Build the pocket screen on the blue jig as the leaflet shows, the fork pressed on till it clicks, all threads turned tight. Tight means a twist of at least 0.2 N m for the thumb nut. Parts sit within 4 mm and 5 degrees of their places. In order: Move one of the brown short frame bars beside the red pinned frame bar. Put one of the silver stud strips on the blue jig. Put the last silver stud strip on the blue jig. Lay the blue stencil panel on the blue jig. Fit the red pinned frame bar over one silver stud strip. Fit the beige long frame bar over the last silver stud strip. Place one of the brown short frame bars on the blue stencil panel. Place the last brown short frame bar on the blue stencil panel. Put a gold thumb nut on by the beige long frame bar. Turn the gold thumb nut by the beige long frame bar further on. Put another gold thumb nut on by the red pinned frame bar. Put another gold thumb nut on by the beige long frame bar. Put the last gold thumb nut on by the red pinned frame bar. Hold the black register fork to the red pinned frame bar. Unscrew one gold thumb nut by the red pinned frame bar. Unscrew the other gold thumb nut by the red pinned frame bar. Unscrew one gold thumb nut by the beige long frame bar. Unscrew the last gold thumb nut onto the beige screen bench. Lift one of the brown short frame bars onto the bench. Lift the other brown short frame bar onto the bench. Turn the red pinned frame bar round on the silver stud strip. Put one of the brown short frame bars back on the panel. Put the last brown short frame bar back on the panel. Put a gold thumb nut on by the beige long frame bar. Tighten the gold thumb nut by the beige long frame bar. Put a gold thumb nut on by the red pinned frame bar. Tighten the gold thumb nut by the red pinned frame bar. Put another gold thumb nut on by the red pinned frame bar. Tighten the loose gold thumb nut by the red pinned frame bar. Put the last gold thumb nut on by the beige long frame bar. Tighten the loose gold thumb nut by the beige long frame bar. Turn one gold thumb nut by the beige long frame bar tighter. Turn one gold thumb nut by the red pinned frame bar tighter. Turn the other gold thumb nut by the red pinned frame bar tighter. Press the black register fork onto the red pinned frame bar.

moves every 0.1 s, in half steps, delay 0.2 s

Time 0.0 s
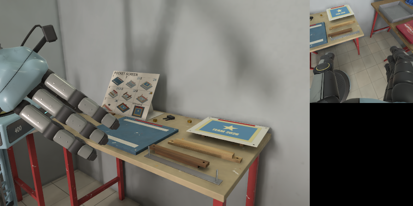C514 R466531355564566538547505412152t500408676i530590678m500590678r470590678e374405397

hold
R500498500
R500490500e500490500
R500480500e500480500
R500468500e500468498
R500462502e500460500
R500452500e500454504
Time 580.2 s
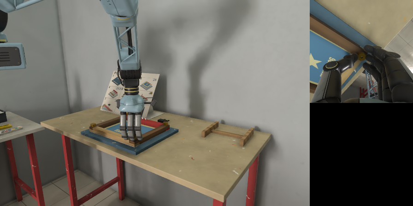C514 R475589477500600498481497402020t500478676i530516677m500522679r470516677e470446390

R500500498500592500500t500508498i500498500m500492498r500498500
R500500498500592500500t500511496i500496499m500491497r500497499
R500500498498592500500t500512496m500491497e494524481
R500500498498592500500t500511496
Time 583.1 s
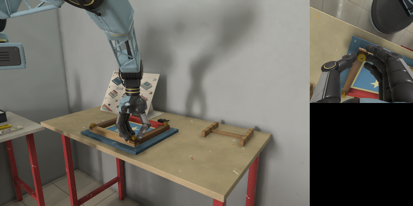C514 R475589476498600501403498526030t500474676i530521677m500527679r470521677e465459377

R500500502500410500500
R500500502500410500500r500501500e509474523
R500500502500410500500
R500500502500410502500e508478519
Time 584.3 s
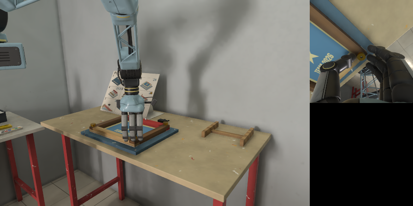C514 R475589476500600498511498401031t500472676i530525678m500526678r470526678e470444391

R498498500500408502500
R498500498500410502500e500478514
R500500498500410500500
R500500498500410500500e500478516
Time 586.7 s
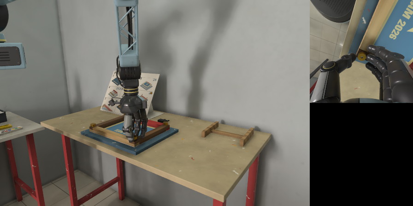C514 R475589476501600502536498593027t500473676i530524678m500524678r470524678e471424409

R498500500500584500500t500504498i500498499m500496498r500499499e501520478
R498500502500586500500t500509496i500497498m500494497r500497498
R498500504500586498500t500512495i500495498m500493497r500495498e500522480
R500500502500588498500t500510497
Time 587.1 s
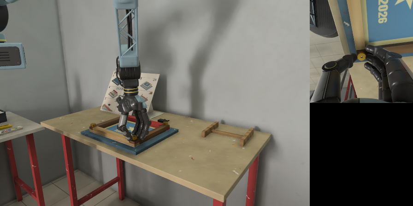C514 R475589476501600501580498560022t500476676i530520678m500522679r470521678e471428405

R500500502500588500500i500497499m500492498e499526474
R500500502500590500500i500498499m500491497
R502500502500590500500t500509497i500498500r500498500e500524482
R502500502500590498500m500490497e500524482
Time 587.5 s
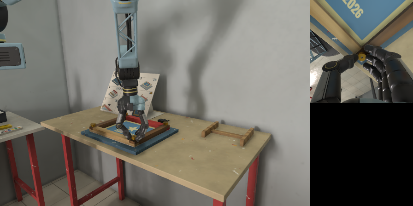C514 R474589476502600500600498503019t500480675i530516676m500522678r470516676e471432401

R502500502500590498500
R502500500500592500500t500509497i500499500m500489497r500499500e498526480
R502500500500592500500e497528475
R502500500500594500500i500499500r500499500
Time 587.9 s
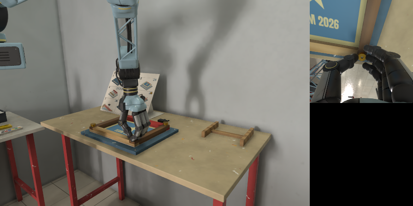C514 R474589477502600499582498443019t500480675i530514676m500522678r470515676e471437397

R502500500500594498500t500510497e498526484
R502500500500594498500
R502500500500592500500i500499500e496526479
R502500498500592500500
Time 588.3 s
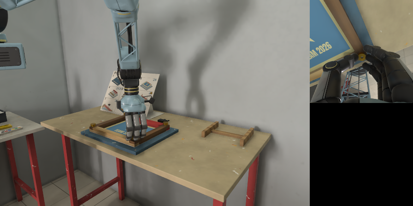C514 R475589477500600498530498405019t500480675i530514676m500522679r470514676e471442393

R502502498500592500500t500508497e494528479
R502500498500592500500i500501500
R502500498500592500500t500506498m500491497r500501500e493530477
R500500498498592500500i500502500
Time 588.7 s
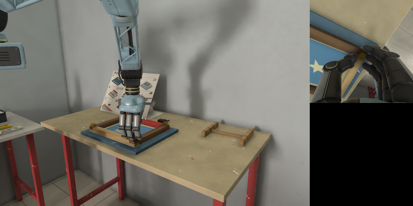C514 R475589477499600498466498406019t500480675i530513676m500522679r470514676e470447389

R500502498498590500500t500505498m500490497e493528475
R500502498500590498500t500506498
R500500498500590498500t500507498m500489497
R500500498500590500500t500508497i500499500e491524477
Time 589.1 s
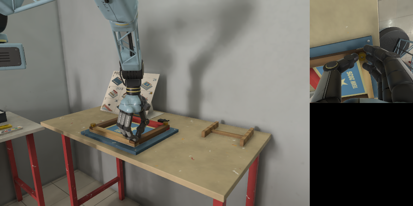C514 R476589477498600499416497445019t500480675i530514676m500523679r470514676e468452384

R500502498500590500500r500499500
R498502498500590500500e489528475
R498500498500588500500e489528477
R498500498500588500500
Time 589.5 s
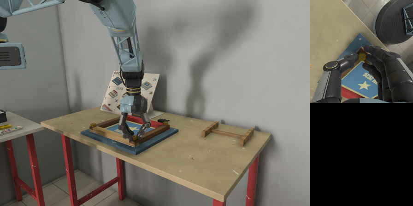C514 R476589476498600500400498506019t500480675i530514676m500523679r470514676e466457380

R498502500500590498500t500506498r500501500e488532479
R498502500500590498500i500501500
R496500500500590500500r500501501e487538476
R498500500500584500500
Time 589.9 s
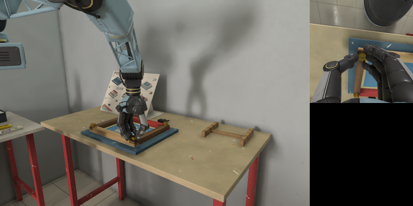C514 R476589476498600502423498563019t500480675i530514676m500523679r470514676e464462375

R498502500500554500500
hold
hold
R500500502500500500500
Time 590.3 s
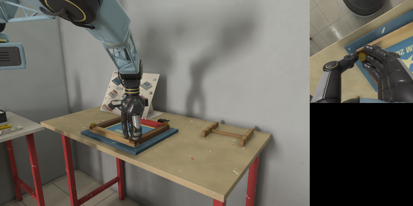C514 R475589476499600503467497594019t500480675i530514676m500522679r470515677e462469371

Rt500505499m500490497
hold
R500500500500494500500t500503499m500495499
R500500500500484500500t500501500m500501500
R500500500500464500500t500500499i500501500r500501500e505486509
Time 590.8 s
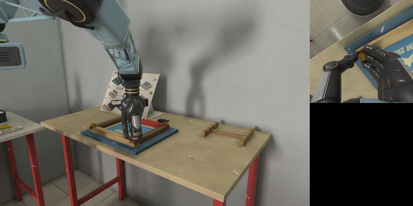C514 R475589476499600503468497595019t500479676i530515676m500522679r470515677e462469371

R500500502500438500500t500499500m500501500e509478513
R500500502500420500500i500502500r500502500
R502498502500414500500t500499500i500502500m500501500r500502500e512472521
R502498502500412500500t500496499i500506500m500505499r500506500
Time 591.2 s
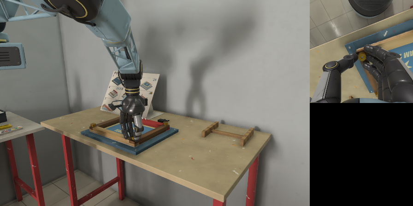C514 R475589476499600502447498584023t500478676i530515676m500524679r470515677e463466373

R500500502500412502500t500493500i500508501m500505499r500508501e512474521
R502500500500412500500t500494500i500508501m500503499r500508501
R502500502500412500500t500497500m500499499e510476519
R500500502500412500500i500503501m500498500
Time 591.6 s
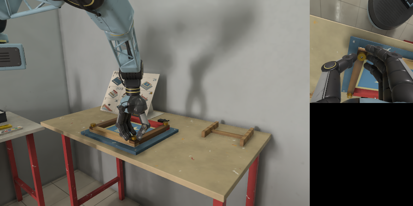C514 R475589476498600501405498531031t500473676i530521677m500528678r470522677e466458378

R500498502500412500500i500502501e509476523
R500500500500410500500m500499500r500501500
R498500500500408502500e509476525
R500498502500408500500
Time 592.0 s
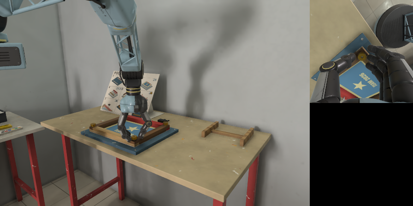C514 R476589477498600500403498477032t500472676i530525678m500527678r470525678e467454382

R500498502500410500500e507478523
R498500502500410500500
R498500500500410500500e506482521
R498500500500408500500
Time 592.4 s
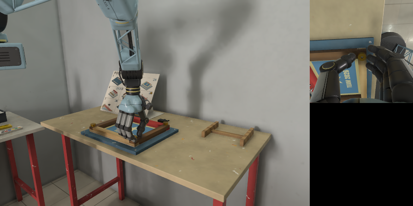C514 R475589477499600498436498423031t500472676i530526678m500526678r470526678e469449387

R498498500500408502500e504480519
R498498502500410502500
R498500500500410500500
R498500500500408500500e504478521
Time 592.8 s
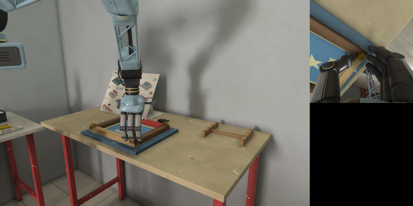C514 R475589477500600498495498400031t500472676i530526678m500526678r470526678e470444391

R498498500500408500500
R498500500500410502500e502480516
R500500498500410500500
R500500498500410500500e500478516
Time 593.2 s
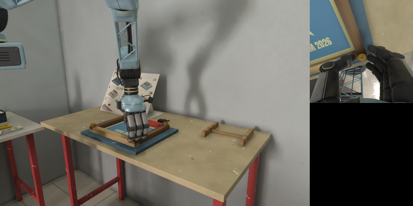C514 R475589477501600498556498417031t500472676i530526678m500526678r470526678e471440395

R500498498500410500500
R498500498500412502500e500478516
R500498498500412502500
R498500498500412502500e500480518
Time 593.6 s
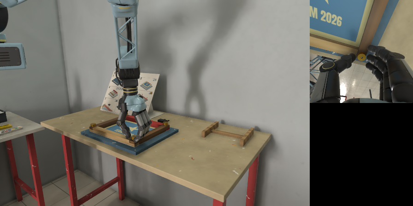C514 R475589476502600499594497467031t500472676i530526678m500526678r470526678e471435399

R500498498500412500500
R500500498500414500500e500480518
R502500500500414500500
R502500500500416500500e500482520
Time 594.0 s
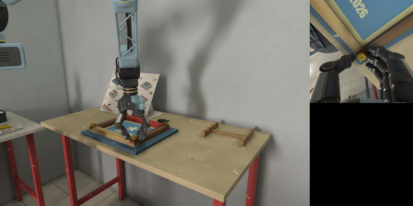C514 R475589476502600501593498536031t500472676i530526678m500526678r470526678e471429404

R502500498500416500500
R500500498500416502500e500486518
R500500498498414502500
R502502500500432500500
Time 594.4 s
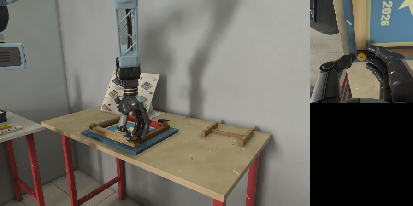C514 R475589476502600502563497578031t500472676i530526678m500526678r470526678e471426407

R502500500500466500500
R500500500500492500500
hold
hold
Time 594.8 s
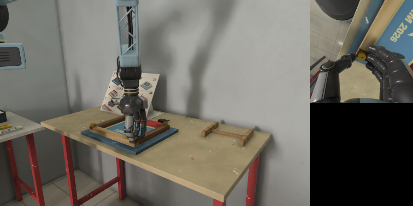C514 R475590476501600502522498597031t500472676i530526678m500526678r470526678e471424410

R498500500500520500500t500501500i500498500m500498500r500498500e501508492
R498500500500540500500t500504500i500495500m500495500r500495500
R500500500500562500500e500514482
R500500500500576500500t500504500i500495500m500495500r500495500
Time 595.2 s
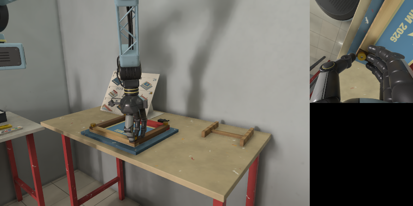C514 R475589476501600502527498596031t500472676i530526678m500526678r470526678e471424410

R500500502500584500500t500504500i500496500m500499500r500496500e500518480
R498500500500584498500t500504500e501520478
R498500502500586498500t500502499i500499499m500497499r500499499
R498500502500586498500t500506498i500498499m500495499r500498499e499522476
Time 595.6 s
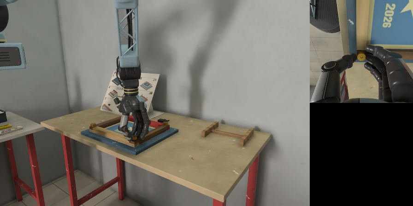C514 R475589476501600501569498572024t500476676i530520678m500523678r470520678e471427407

R500500502500586500500t500510496i500496498m500492497r500496498
R500500502500586500500t500510496m500493498e500524480
R500500502500588500500t500510497i500496499m500492498r500496499
R500500502500588498500e499524476
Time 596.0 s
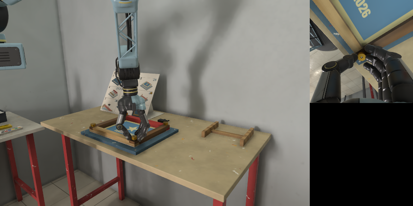C514 R475589476502600500598498520020t500478675i530517677m500522678r470517677e471431402

R502500502500590498500i500498500m500491498
R502500502500590500500i500498500m500490497r500498500e499526478
R504500502500590500500t500509497m500489497
R502500502500590500500e499526478
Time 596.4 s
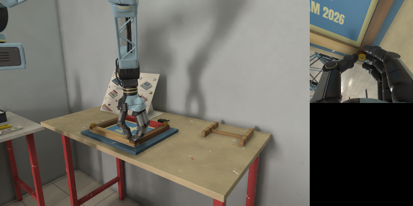C514 R474590476502600499591498459019t500480675i530514676m500522679r470514676e471436398

R502500500500590498500t500510497i500499500r500499500
R502500500500592498500t500509497e497526477
R502502500500594498500t500508497
R502502500500594500500t500507497i500501500m500491497r500501500e496528479
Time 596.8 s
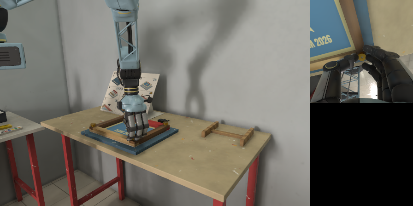C514 R475589477501600498549498413019t500480675i530512676m500522679r470512676e471441394

R502500500500592500500t500505499i500502501m500492498r500502501
R502500498500592500500e494526479
R502500498500594498500t500504499m500491498
R502502498500594498500m500492498e493528475
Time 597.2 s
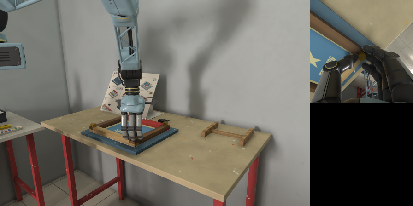C514 R475589477499600498485498401019t500480675i530513676m500522679r470513676e470446390

R502502498500592500500t500503499i500502500m500493498r500502500
R502502498500590500500t500502499m500494498e491530473
R500502498500590500500t500501500i500502501r500502501
R500502498500590498500t500501499
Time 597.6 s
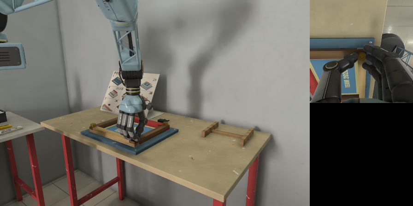C514 R475589477498600499428498431020t500479676i530514677m500522679r470514677e469451385

R502502498500590498500t500505498i500499500m500492498r500499500e491526477
R500502498500588500500t500506498
R500502498500588500500e490534481
R500500500500590500500
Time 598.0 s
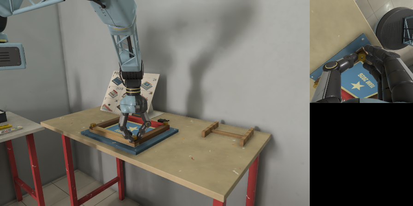C514 R476589476498600500401498487020t500479676i530516678m500522679r470516678e467456381

R498500500500590500500e488532479
R498502500500590500500m500492498
R498502498500590500500t500504499e487534476
R498502500498588500500m500493498
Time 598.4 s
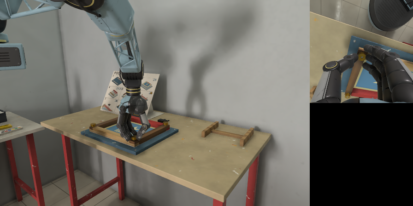C514 R476589476498600501412497548020t500479676i530515677m500522679r470515677e465462376

R498502500498586500500
R498502500500562498500e490526485
R498500500500530498500t500503499r500501500
R500500500500506500500i500501500
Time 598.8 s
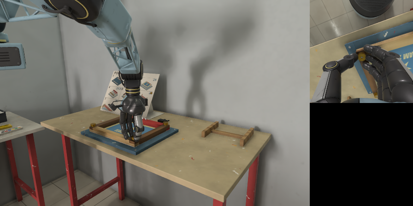C514 R475590476499600502457498590020t500479676i530515677m500522679r470515677e463467373

hold
R500502500
R500500500500496500500t500503499m500495499
R500500500500488500500t500501500i500499500m500499500
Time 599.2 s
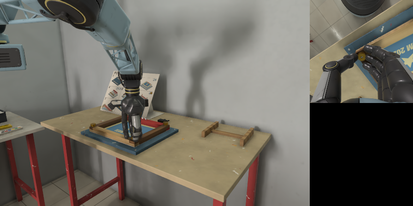C514 R475589476499600502469498595020t500478676i530515677m500522679r470515677e462470371

R500500500500472500500t500499500i500499500m500501500
R500500500500446500500i500501500r500501500e507478509
R502500500500424500500t500499500m500501500r500502500
R502498502500414500500t500498500i500502500m500501500e512468520
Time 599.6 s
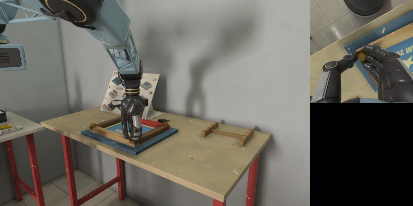C514 R475589476499600502460498592022t500478676i530515677m500523679r470515677e462468372

R502500502500412500500t500496500i500504500m500503500r500504500
R500498502500412500500t500493500i500509501m500505499r500508501e510476519
R500498500500412500500t500495500m500503499r500508501
R500500502500412502500t500498500m500500499
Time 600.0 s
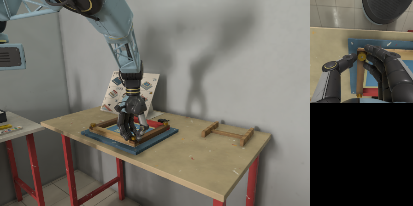C514 R476590476498600501417498556026t500476676i530517677m500525679r470518677e464462376

R502500502500412502500i500503500e511474523
R502500502500412500500i500502500
R500500502500410500500r500501500e510476521
R498500502500408500500
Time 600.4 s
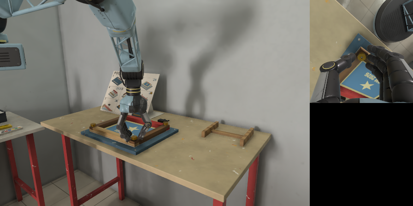C514 R476589476497600500401497489032t500472676i530525678m500527678r470525678e467455381

R500498502500410500500e508474521
R500498502500410500500
R498500500500410502500e506478517
R498500502500408502500
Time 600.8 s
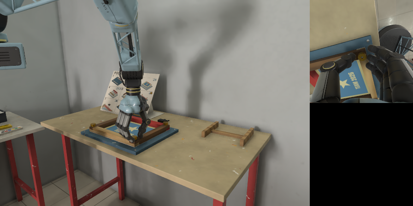C514 R476589477499600499421498438032t500472676i530526678m500527678r470526678e469451385

R498500502500408500500e504480515
R498498500500408500500
R498500500500410500500
R500498500500410500500e504476521
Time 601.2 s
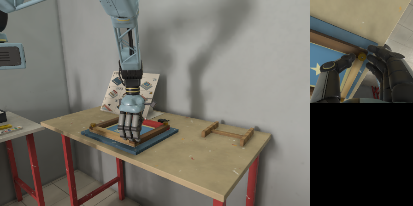C514 R475589477499600498475498403032t500472676i530526678m500527678r470526678e470447389

R498500500500410502500
R498498498500410502500e501480512
R498498500500408500500
R498500500500408500500
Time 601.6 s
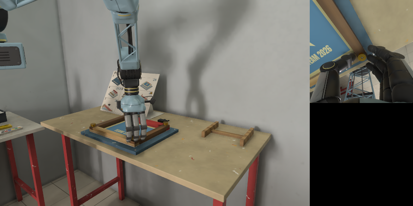C514 R475589477501600498537498407032t500472676i530526678m500527678r470526678e471442393

R500500498500410500500e502476520
R500500498500410502500
R498500498500412502500e500480514
R500498498500412500500
